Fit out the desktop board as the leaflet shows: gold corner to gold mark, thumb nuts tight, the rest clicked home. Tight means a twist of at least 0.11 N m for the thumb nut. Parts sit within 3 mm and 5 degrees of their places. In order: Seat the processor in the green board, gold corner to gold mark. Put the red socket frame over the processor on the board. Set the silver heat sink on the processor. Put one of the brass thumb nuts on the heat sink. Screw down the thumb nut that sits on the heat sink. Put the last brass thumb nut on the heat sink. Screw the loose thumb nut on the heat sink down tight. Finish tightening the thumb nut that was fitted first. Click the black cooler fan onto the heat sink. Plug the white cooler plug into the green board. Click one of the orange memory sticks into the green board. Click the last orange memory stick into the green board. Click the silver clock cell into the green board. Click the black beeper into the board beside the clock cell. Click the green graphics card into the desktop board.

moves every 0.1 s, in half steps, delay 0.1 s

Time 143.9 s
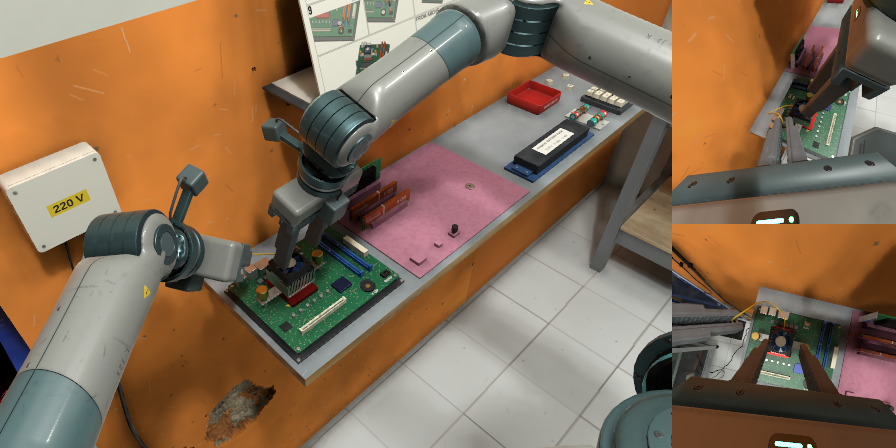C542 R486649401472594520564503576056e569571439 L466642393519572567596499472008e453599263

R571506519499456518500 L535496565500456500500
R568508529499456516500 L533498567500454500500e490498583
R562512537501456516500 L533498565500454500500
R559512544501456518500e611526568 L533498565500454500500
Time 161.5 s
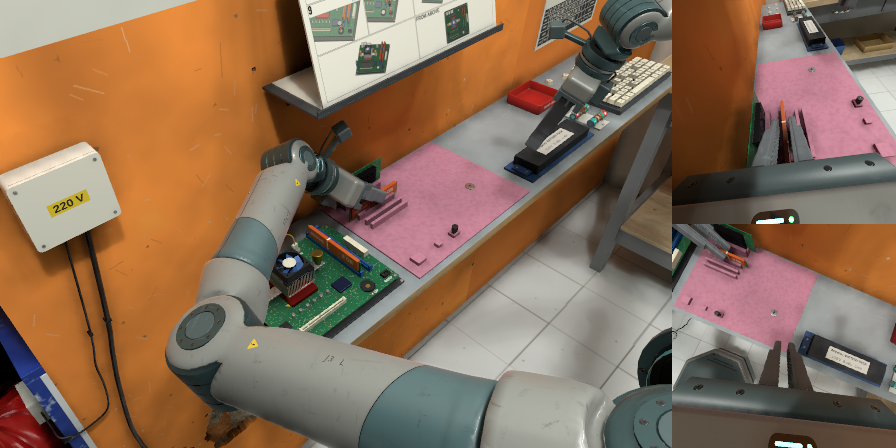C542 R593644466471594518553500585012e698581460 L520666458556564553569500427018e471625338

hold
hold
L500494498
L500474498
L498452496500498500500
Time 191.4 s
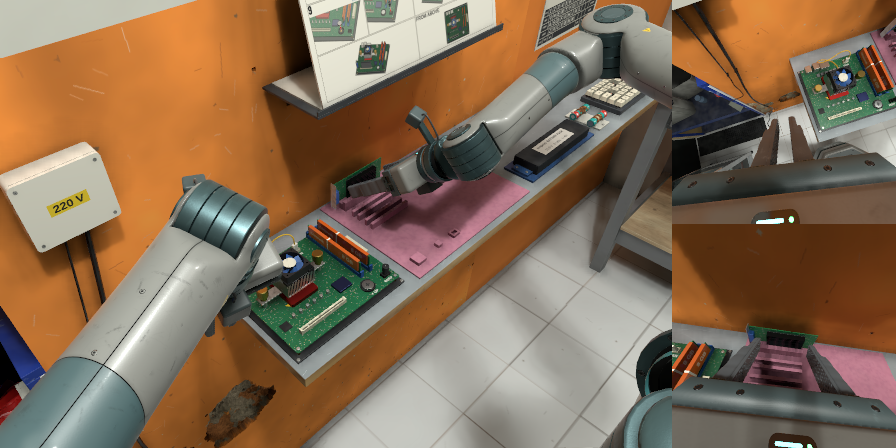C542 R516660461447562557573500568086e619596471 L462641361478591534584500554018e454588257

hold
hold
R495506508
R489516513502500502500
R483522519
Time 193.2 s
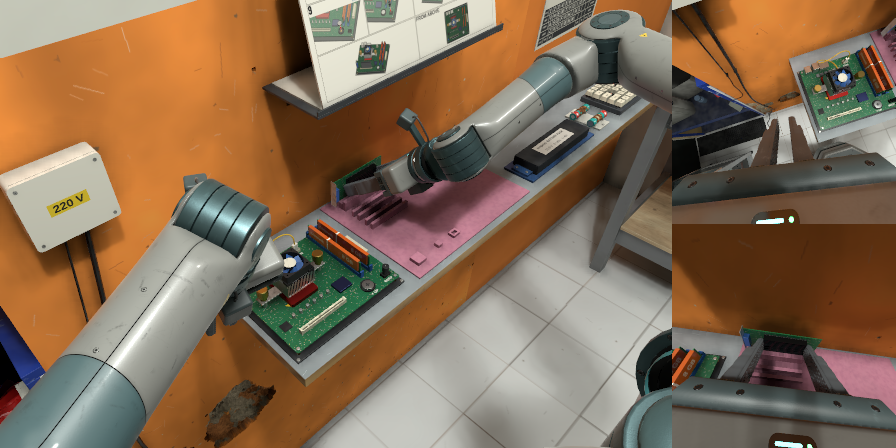C542 R513662465446562557573500568074e618598471 L462642362478591534584500554018e454588257

R524458420500500500500
R528472396
R530476384
R533478378e428502475
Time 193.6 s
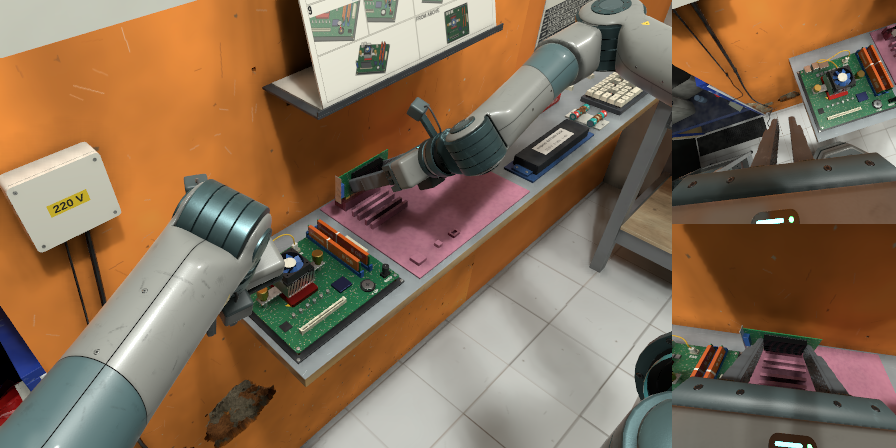C542 R516653453446562557573500568074e615593470 L462642362478591534584500554018e454588257

R529480376498502498500e412492468
R517482375e393464454 Le498502504
R499486374498500498500e374434437
R479488376e360408412
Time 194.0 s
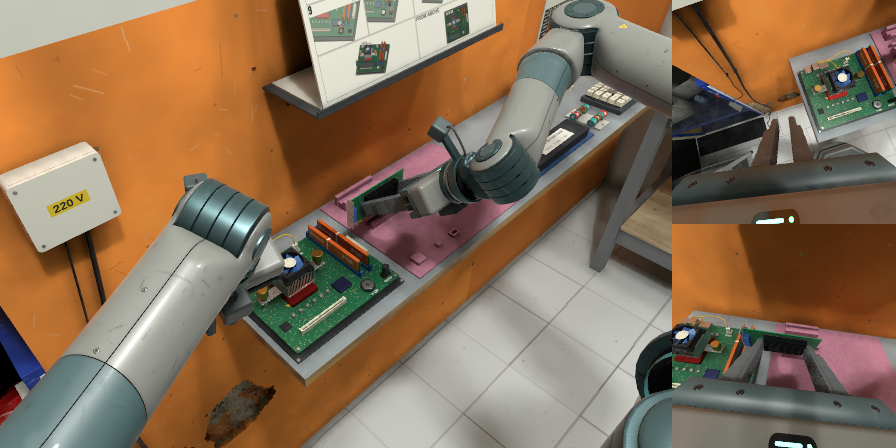C542 R521649432447562557573500568074e600591464 L462642362478591534584500554018e454588257

R463492381e361400396
R446494388e370402382
R438496393498500498500e392436392
R433498395e407478401
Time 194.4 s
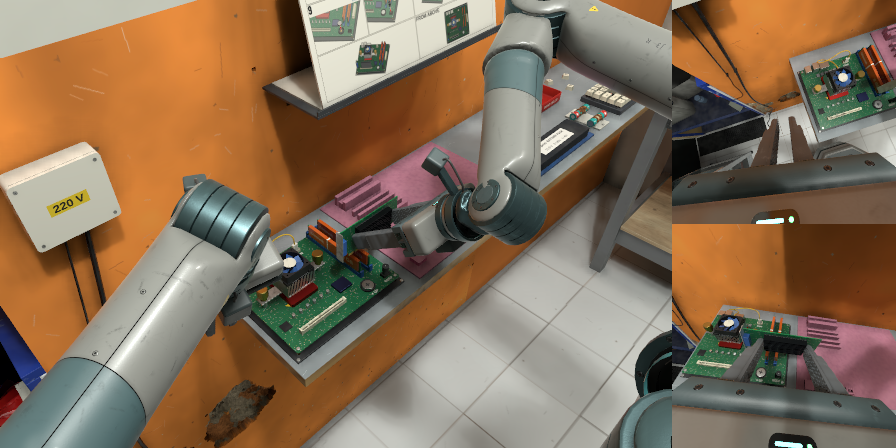C542 R515648410447563557573500568074e575574447 L462642362478591534584500554018e454589257

R433506399e418510410
R435518403498500500500e426526414
R446534420
R466550445
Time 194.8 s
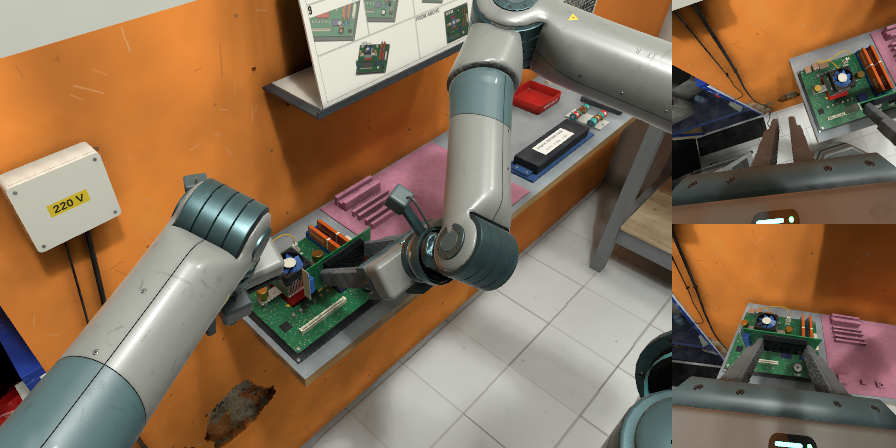C542 R503649392448564557573499568074e560573429 L462641362478591534584500554018e454589258

R484546473
R497530492
hold
R504500500
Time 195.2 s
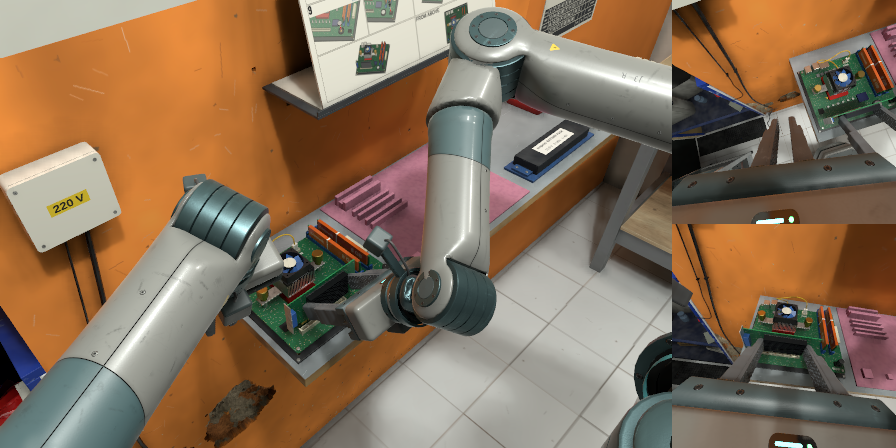C542 R498657385448564557573500568074e554580422 L462642362478591534584500554018e454589258

hold
hold
R504502498
R504508498498500500500
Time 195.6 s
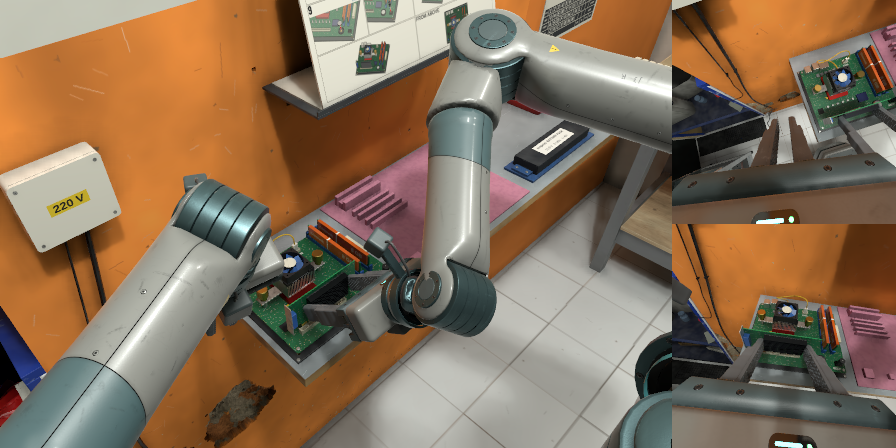C542 R498657385448564556573500568074e554580422 L462642362478591534584500554018e454589258

R504514498
R504516498
R502522498
R502526498
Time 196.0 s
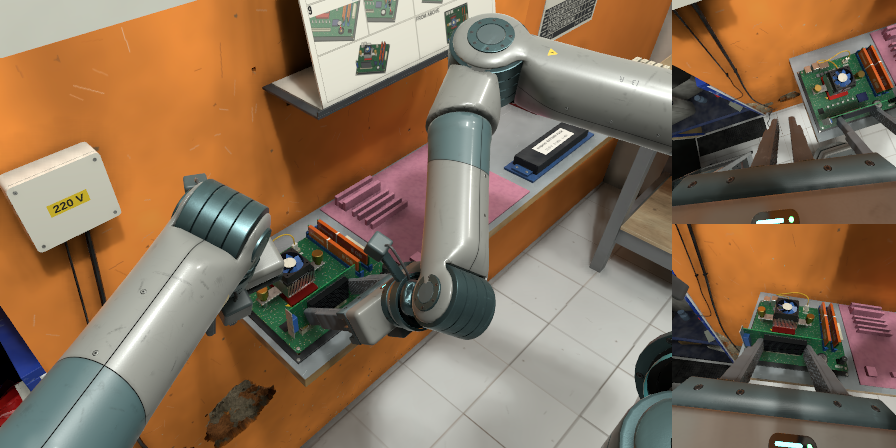C542 R498660385448565556573500568074e554582422 L462642362478591534584500554018e454589258

R502536498
R502544500
R502544500e498522500
R502540500
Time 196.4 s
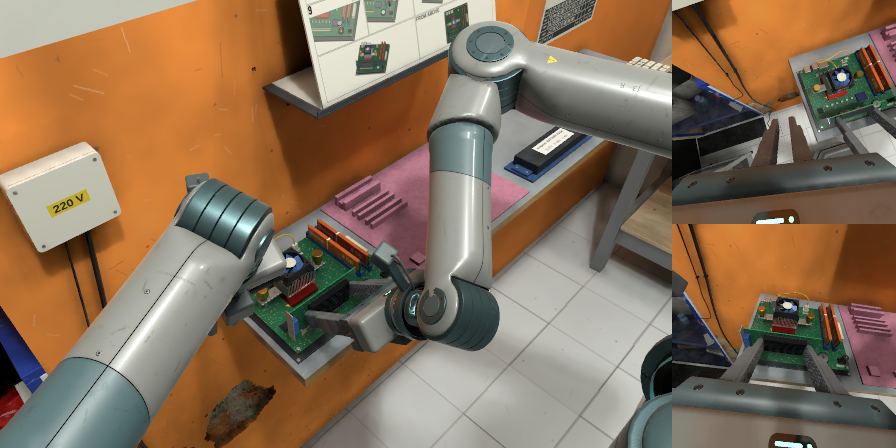C542 R498661385446561558573501568074e553584420 L463641361478591534584500554018e454589258

R502524500
R502506500
R502496500 L500498502
R502490500
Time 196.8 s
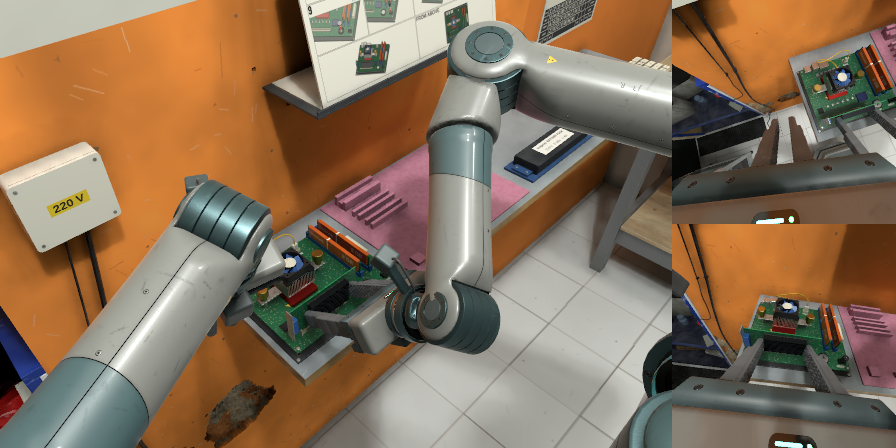C542 R498661385446561558573500568074e552583420 L462642362478591534584500554018e454588258

R502488500
hold
R502488500
hold
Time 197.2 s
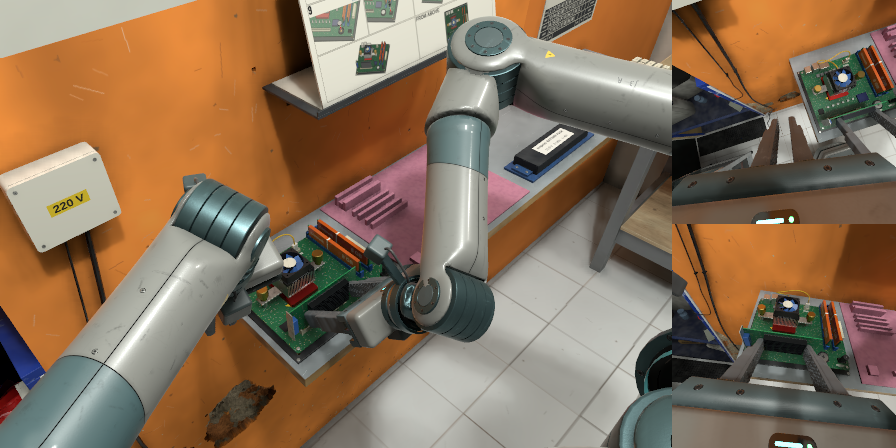C542 R498661385448565556573500568074e554582422 L462642362478591534584500554018e454588258

hold
R502488500502500502510
R502488500502500502508
hold
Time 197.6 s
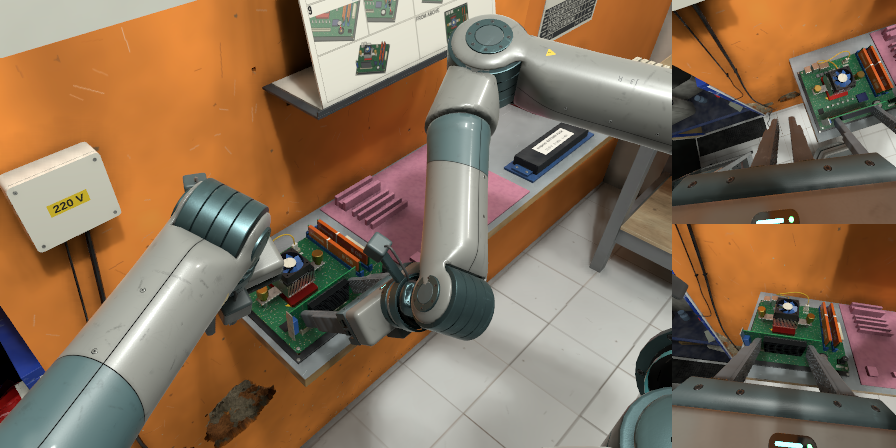C542 R498659385448565556573500568084e554582422 L462641362478591534584500554018e454588258

hold
R509492493
R524474478
R535452466e495470486
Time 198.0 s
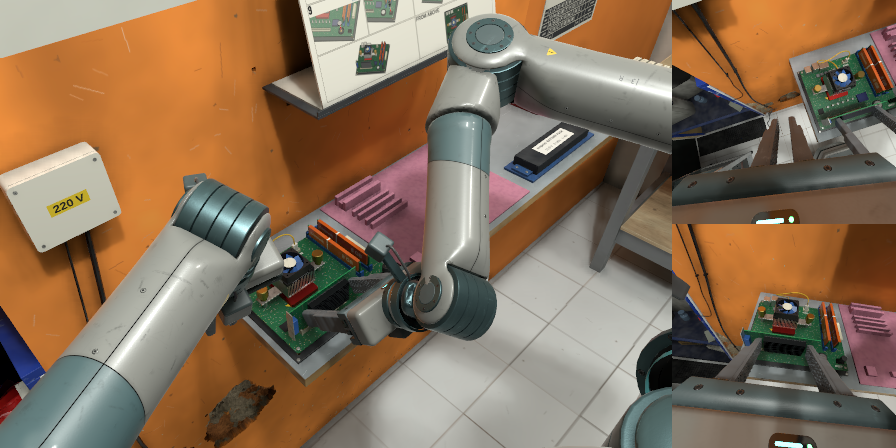C542 R499659384448565556573500568082e554582422 L462642362478591534584500554018e454588258

R541438463e495456482
R543426467e500420476
R544416471e505390464
R542418475e511382465
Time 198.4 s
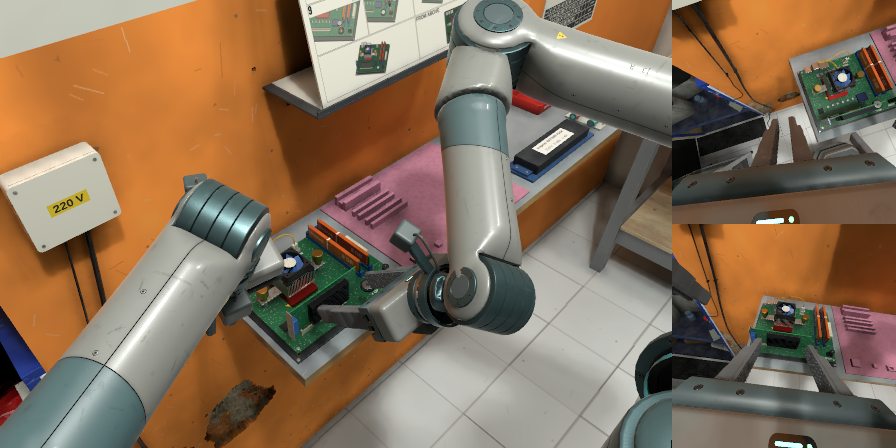C542 R505648378447564556573501568082e553574418 L462641362478591534584500554018e454589258

R536430477e510414471
R525452484
R515474493
hold
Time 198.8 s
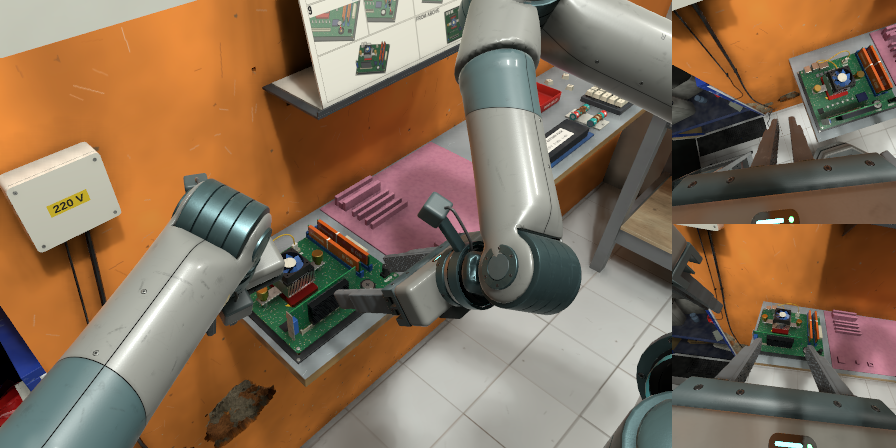C542 R511636374448564556573500568082e555557413 L462641362478591534584500554018e454589258

R504498500
hold
hold
hold
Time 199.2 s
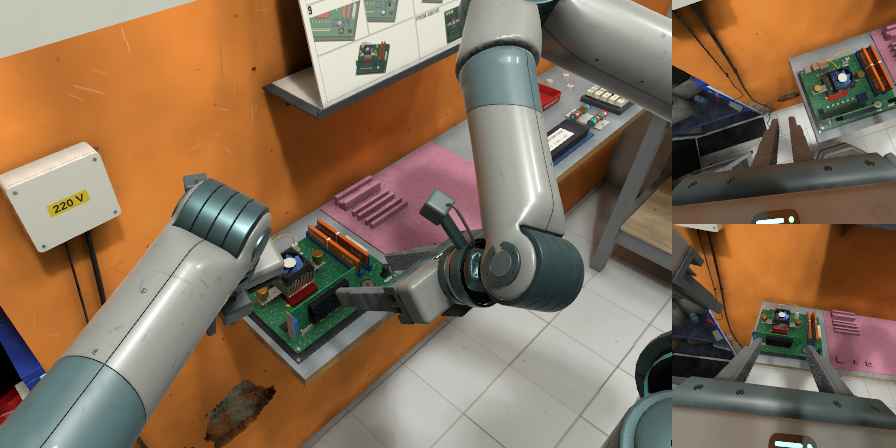C542 R511636374448565556573500568082e555557413 L462642362478591534584500554018e454589258

hold
hold
hold
hold
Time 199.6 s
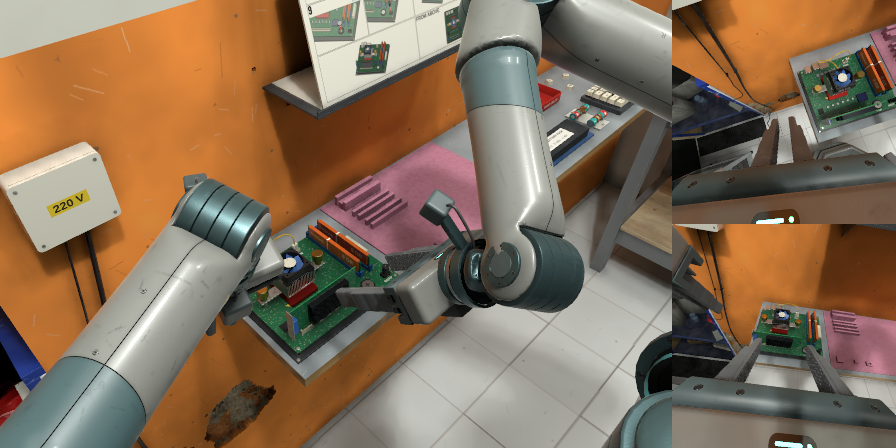C542 R511636374448565556573500568082e555557413 L462642362478591534584500554018e454589258

hold
hold
hold
hold
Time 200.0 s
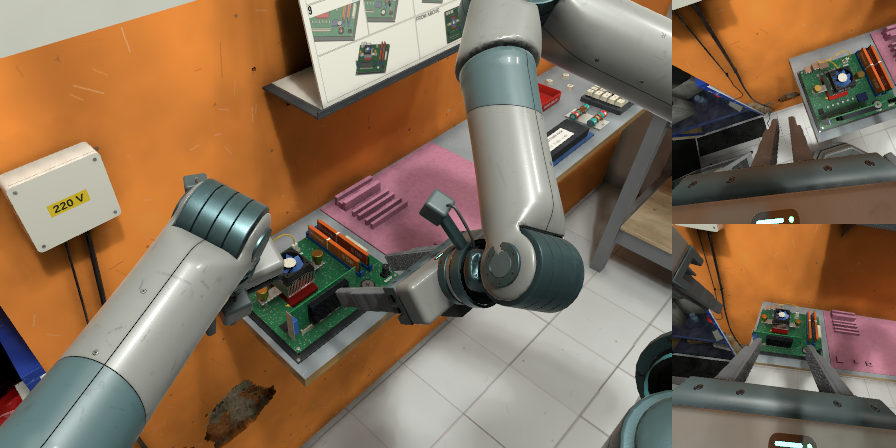C542 R511636374448565556573500568082e555557413 L462642362478591534584500554018e454589258

done
